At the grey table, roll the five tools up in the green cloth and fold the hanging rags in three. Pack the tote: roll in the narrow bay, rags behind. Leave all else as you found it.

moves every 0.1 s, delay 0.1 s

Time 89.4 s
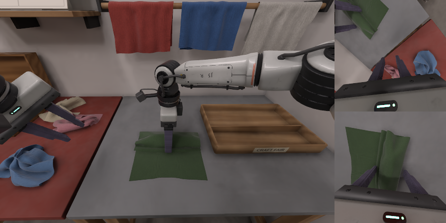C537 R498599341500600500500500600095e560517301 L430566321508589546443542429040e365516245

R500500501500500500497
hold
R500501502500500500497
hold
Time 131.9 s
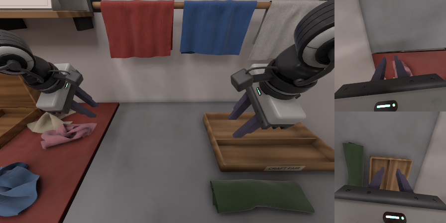C537 R547566325500593538499462593045e615504267 L430571351507586550500550413030e375508262

Re499495497
Re497488493
R500500500e496484491
Re494482491
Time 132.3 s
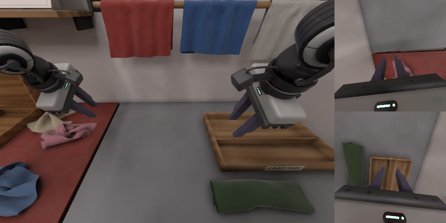C537 R547565325500593538499462593042e614501265 L430571351507586550500550413030e375508262

R499500500e494483492
R491502500499500504497e495491497
R480505501499500508500e498500503
R469507501498500513500e499505508
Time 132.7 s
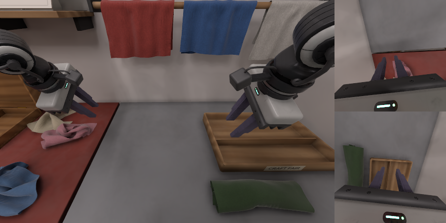C537 R543567325494593537501463593042e612496263 L430571351507586550500550413030e375508262

R460508501497499517500e499508511
R457506501497500519500
R458504501497501519500
R459501500496501518500
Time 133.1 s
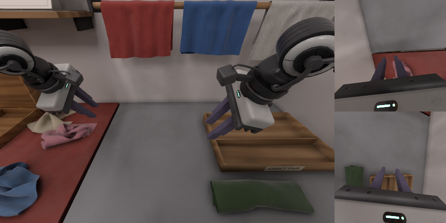C537 R525570325471590532511469595039e611500269 L430571351507586550500550413030e375508262

R460499500496501518500
R462497500496502518500e499510509
R464495501496502519500e498509508
R465493501495503518500
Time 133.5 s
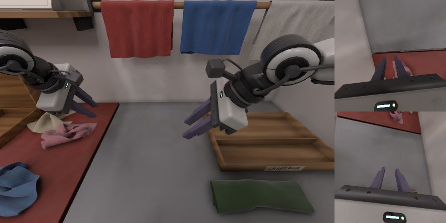C537 R510569325451582528519479596039e610503272 L430571351507586550500550413030e375508262

R467492502495503518500
R468490503495503518500
R470488503495504518500
R472487504495504517500
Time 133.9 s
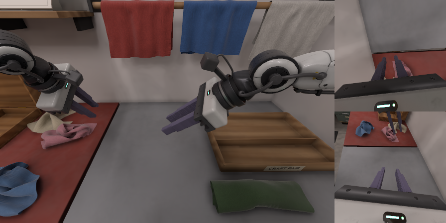C537 R495565326432569525528493596039e609508277 L430571351507586550500550413030e375508262

R475486505495505517500
R477485506495505517500
R478484507495505517500
R481484508494505517500
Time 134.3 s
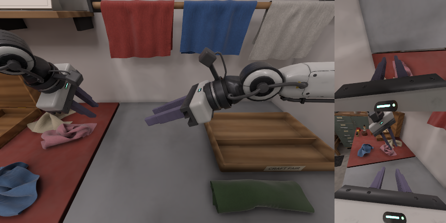C537 R484559329418551526535509593039e607512280 L430571351507586550500550413030e375508262

R483484509494505517500
R485483511495506517500
R487482512495506517500
R490483512494506516500
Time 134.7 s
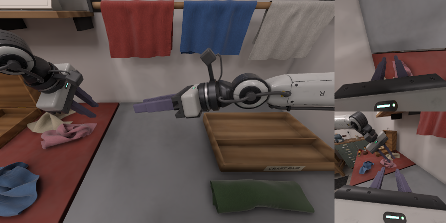C537 R477551333410531530538526589039e606516283 L430571351507586550500550413030e375508262

R493484514494507516500
R494483515495507516500e495503505
R496484516494507516500e497510506
R500485517494507516500e496510506
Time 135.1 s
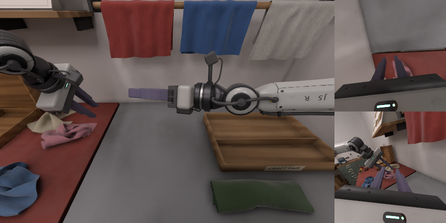C537 R474544339408512537538543581039e603517286 L430571351507586550500550413030e375508262

R502485517495507516500e495510506
R504487518495508516500e496512506
R506488518494508516500
R508489518494508516500
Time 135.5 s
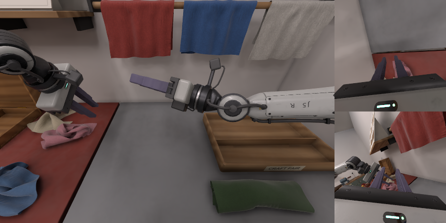C537 R475537348413492548534561572039e602524289 L430571351507586550500550413030e375508262

R510490519495509515500
R512491520495509515500
R515492519496509516500
R517495519496509516500
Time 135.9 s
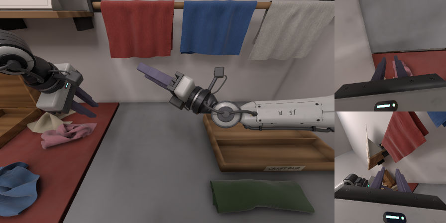C537 R480533357424476561527574562039e600531291 L430571351507586550500550413030e375508262

R519496518496509515500e497514503
R521497518496510515500e497512503
R523499517496510515500 Le500502502
R525501516496510515500
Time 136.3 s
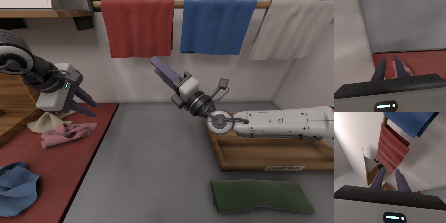C537 R488532364438466571518581555039e599536292 L430571351507586550500550413030e375508262

R526504515496511514500
R528504513497511514500
R529506512497511514500e496516501
R528507510498511513500e496514501
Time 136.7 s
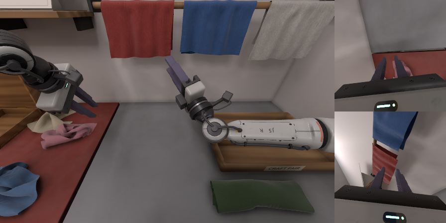C537 R500533370459459581508587548039e598544292 L430571351507586550500550413030e374509262

R525507507499510511500e495514501
R520506504499508509500e497512500
R515505503499506506500e497508500
R509503501500503503500
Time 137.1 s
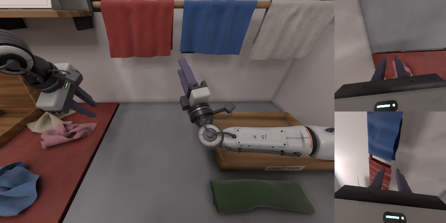C537 R511536373478456587500589545039e596550292 L430571351507586550500550413030e374509262

R503501500500501501500
hold
hold
hold
hold
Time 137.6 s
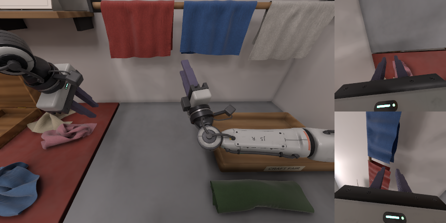C537 R512537373479456587500589545039e596551292 L430571351507586550500550413030e374509262

L509501502500499496510
L520503504501499491500
L530503506501499487500
L536502506501499483500
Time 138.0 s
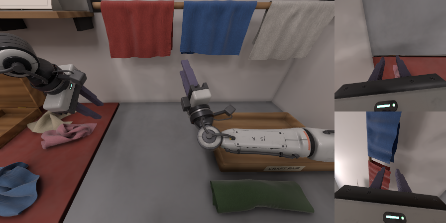C537 R512537373479456587500589545039e596551292 L435572352514585551506550414040e375510263

L538500506501499481500
L537499505501498481500
L535497504500497481500e502504505
L534496504500498482500e502505505
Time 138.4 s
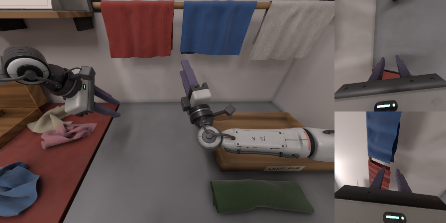C537 R512537373479456587500589545039e596551292 L452572355536578552522547415040e375513266

L532494504500498482500e500509505
L530493504499497481500e500509505
L528491504499497481500
L527490503499497482500
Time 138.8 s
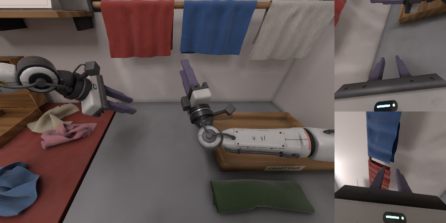C537 R512536373479456587500589545039e596551292 L466569357553565553538538416040e376516269

L525489503498497482500
L523488504498496482500
L521488504498496482500
L520487504498497482500
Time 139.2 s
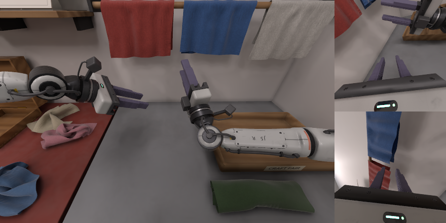C537 R512537373479456587500589545039e596551292 L478563359568549556553521418040e377520271

L517486504497496482500
L515485505497496482500e503500504
L512486505497496483500e504497504
L510487504497496485500e501509504
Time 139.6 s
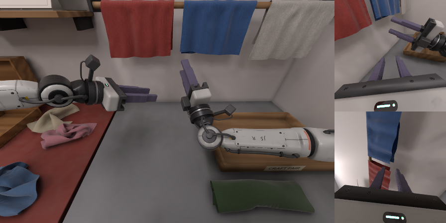C537 R512537373479456587500589545039e596551292 L484557361575534558560504420040e378521273

L510487504497497485500e496533504
L507486506497496483500e496549504
L504486507497495482500
L503484507497495482500
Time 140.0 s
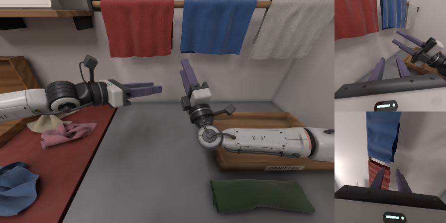C537 R512536373479456587500589545039e596550292 L488551363577518561563486424040e377532275

L501484508496495482500
L499485508496495482500
L497486508497495482500
L496486508498495482500
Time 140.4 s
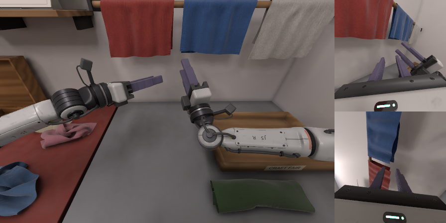C537 R512536373479456587500589545039e596550292 L488545366575501566562464430040e379553275

L493487508497495482500
L491488508497495482500
L490488508497494482500
L488489509497494482500e535549490
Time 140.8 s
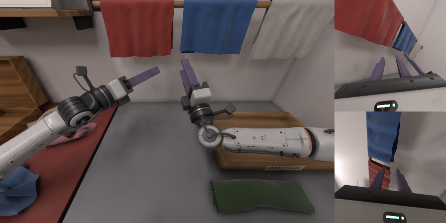C537 R512536373479456587500589545039e596550292 L485539369568485572554445437040e386572273

L486491508498494482500e540547488
L484493508498494482500e541542487
L501503500499500500500
L497500501500500500500
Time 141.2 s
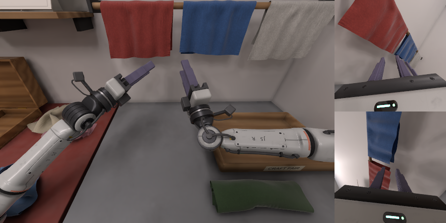C537 R512537373479456587500589545039e596551293 L481536372561477576550437441040e395586270

hold
R499499501
hold
hold
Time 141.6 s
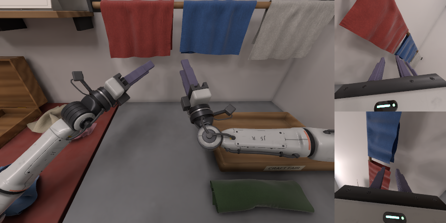C537 R512536373479456587500589545039e596551292 L481537372562477575549436440040e395586270

L502499499
L507497496501502499500
L517494490501506498500
L524490484502510497500
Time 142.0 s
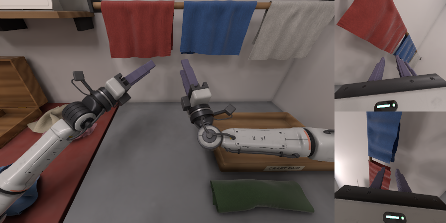C537 R512536373479456587500589545039e596551292 L484535370564476573546436438040e395585271

L529486478503512495500
L532485473503514494500
L533485470502516493500
L530485469501516492500
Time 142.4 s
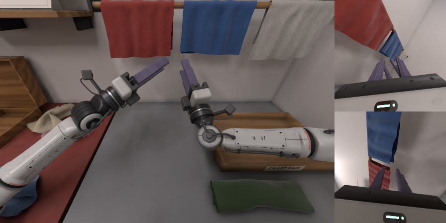C537 R512536373479456587500589545039e596551292 L498529358575467557526436428040e394579275

L525486469500515491500e492475511
L518487473498514489500e490471511
L510489480496511488500e490469511
L501493489494508488500e490469509
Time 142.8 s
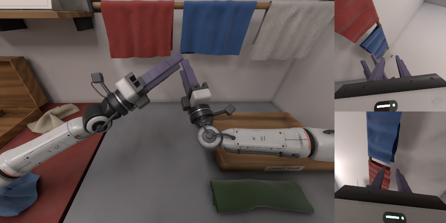C537 R512537373479456587500589545039e596551292 L506524348579457543503432426040e391571279

L492496499492504488500e491469507
L483500510490499488500e491469505
L475504520489494489500e490471502
R500500500 L466508528489490490500e492472501
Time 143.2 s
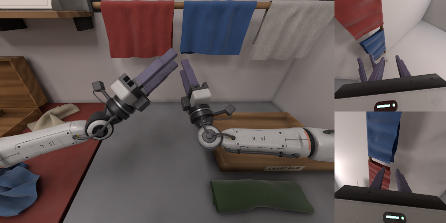C537 R512537373479456587500589545039e596551292 L501523349571448547488424436040e387558282

L457512532489486491500e492473499
L450515534490483492500e491474497
L446517533491482493500e492478496
L444517530492481494500e495481497
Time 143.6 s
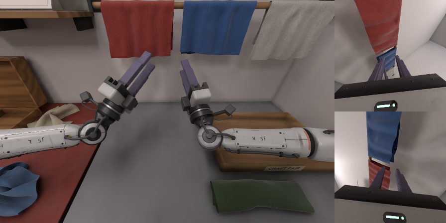C537 R512537373479456587500589545039e596551292 L481528363551449569490417445040e383546281

L444517525492481496500e494483495
L449515519493482497500e495485496
L455513514495484498500e496489497
Re500500500 L464510509497487499500e497492497
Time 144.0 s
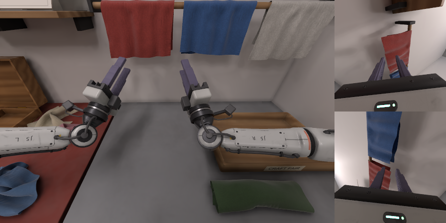C537 R512536373479456587500589545039e596551292 L458535373527454585499412453040e380538279

L474507505498491499500e497494497
L486504503498495499500e498497498
Le500498500
hold
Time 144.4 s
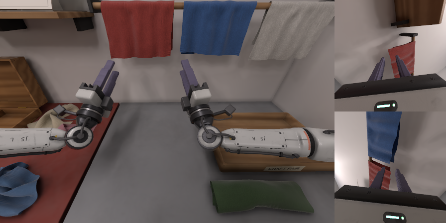C537 R512537373479456587500589545039e596551292 L448538375517457589504410456040e379536278

hold
hold
R492498504502502501500 L500498504503499499500
R484497509505504502500 L500497507506497498500
R480497511506504503500 L500498509506497497500
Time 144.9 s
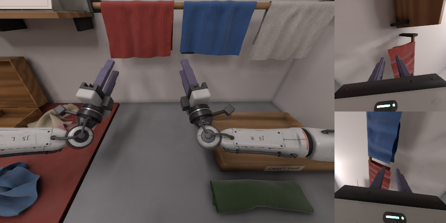C536 R511536374480455587500589546039e594551294 L448537376516455588503411454040e380536279

R481496511506504503500 L500497508506497497500
R482496510506504503500 L501497507506497497500
R481497510505504503500 L501497508506497497500
R481497510505504503500 L500497508506498497500
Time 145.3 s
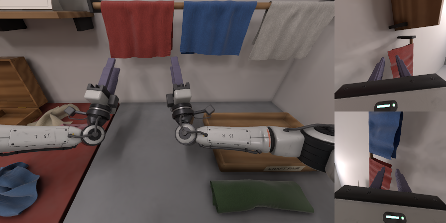C537 R502535378488446583499584555039e580556298 L448536379510447584502416446040e386540284

R483496510505504502500e467502506 L500497507506498497500
R490497508503503501500 L500498506
R496497506501501501500 L500497505502499500500
R500497506 L500497506501500500500
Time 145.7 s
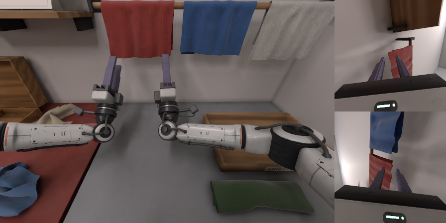C537 R495533383495440580500580560039e566557301 L448535383505440580501420440040e391543288

R500497508501499500500 L500497508
R500495508 L500495508501500500500
R500494507 L500494507
R500493505 L500493505
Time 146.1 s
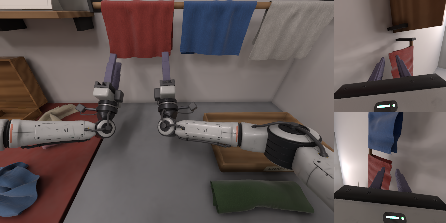C537 R495532386494439579499579561039e565557301 L448533386505438579500421438040e392543289

R500492504 L500492504
R500491503 L500491503
R500491502 L500491502e501493501
R500492501 L500491501
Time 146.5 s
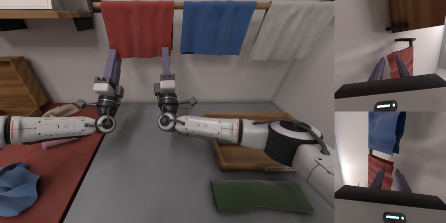C537 R495528388494439579499579561039e565554302 L448529388505438578501421438040e393540290

R500493501 L500493501
R500496501 L500496501
R500496500 L500496500
L500497500
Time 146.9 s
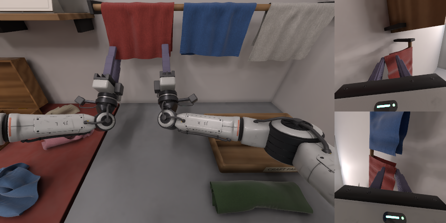C537 R495526388494439579499579561039e565554302 L448528388505438579501421438040e392540289

R500499500
hold
hold
hold
